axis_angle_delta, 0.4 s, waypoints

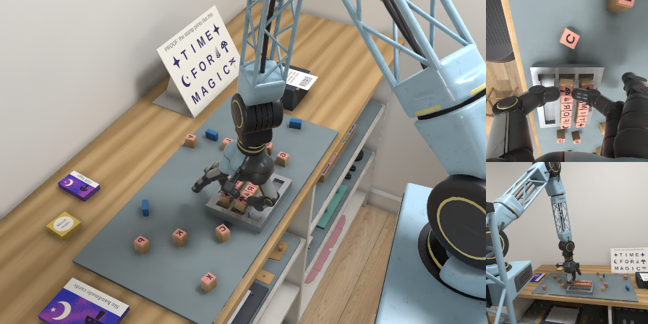R 512 -242 61, 13 -5 -99, 98 -15 13, 18, tips 0 -24 158, 30 105 171, 0 18 160, -30 109 169. Base. Camera 199 599 996, 26 -69 -67, -94 -35 0

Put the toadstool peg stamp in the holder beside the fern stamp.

position: 0.4 -0.2 -0.5; rotation: 0.14 0.99 0.01 8.7; gripper: 0.4; thumb: 0.0 0.3 -0.1; index: 0.0 0.0 0.0; middle: 0.0 -0.3 -0.2; ring: 0.0 0.5 -0.4
base: 0.0 0.0 0.0
